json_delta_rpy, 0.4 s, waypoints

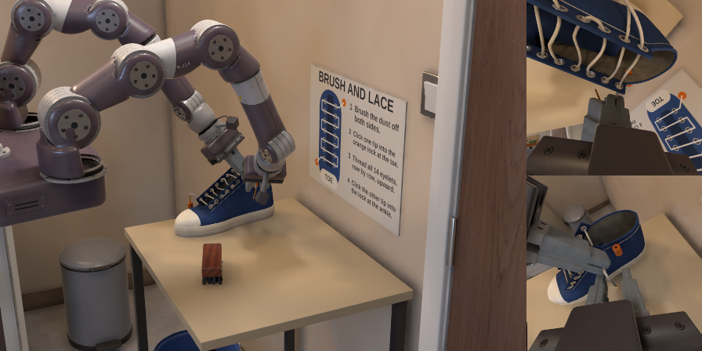R 536 -92 123, 19 71 -67, 92 -36 -13, 24. L 533 -60 144, 50 -38 -78, 87 20 46, 1. Base. Camera -353 -1557 782, 50 80 -35, 85 -53 -1

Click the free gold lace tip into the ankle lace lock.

{"right": {"position": {"x": -0.4, "y": 0.1, "z": 0.3}, "rotation": {"roll": 0.0, "pitch": -0.1, "yaw": 0.0}, "grip": 0.12}, "left": {"position": {"x": -0.3, "y": -0.3, "z": 0.2}, "grip": 0.00}, "base": {"forward": 0.1, "left": 0.2, "turn_left": 0.0}}
